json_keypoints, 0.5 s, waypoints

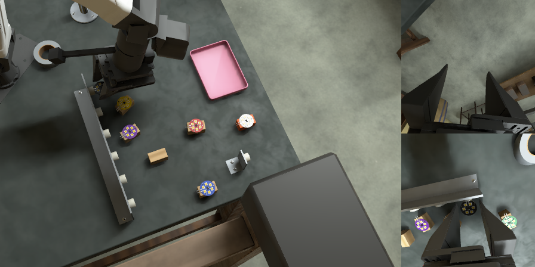R 264 -237 836, -17 -19 -97, -76 65 1, 41. L 399 291 913, -5 -2 -100, -7 100 -1, 75. Camera 599 -540 1717, -11 34 -94, 88 47 6
{"right": {"points": [284.6, -214.3, 951.9, 287.4, -256.5, 835.5, 241.2, -217.2, 836.0]}, "left": {"points": [405.1, 292.7, 1033.3, 395.8, 338.1, 912.8, 402.2, 243.3, 914.1]}}

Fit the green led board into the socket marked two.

{"right": {"points": [284.2, -205.2, 966.8, 287.6, -249.6, 850.8, 237.3, -209.6, 851.8]}, "left": {"points": [405.1, 292.7, 1033.2, 395.8, 338.0, 912.8, 402.2, 243.3, 914.1]}}
